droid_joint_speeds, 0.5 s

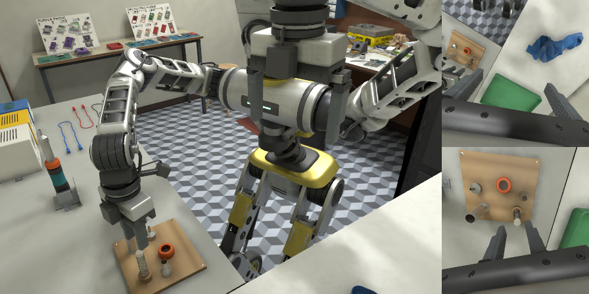R joints 115 1 -124 61 -51 77 -132, 527 -12 131, 0 0 -100, 0 100 0, 34. L joints -24 143 56 80 -43 111 -144, 380 244 408, 0 0 -100, 0 100 0, 110. Torso joints 324. Base. Camera 745 444 614, -63 -59 -51, -66 75 -5

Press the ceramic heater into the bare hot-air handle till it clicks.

[-0.07, -0.04, -0.01, -0.09, -0.01, 0.01, -0.04, 0.69, 0.00, 0.00, 0.00, 0.00, 0.00, 0.00, 0.00, 0.00, 0.000, 0.000, 0.000, 0.000]
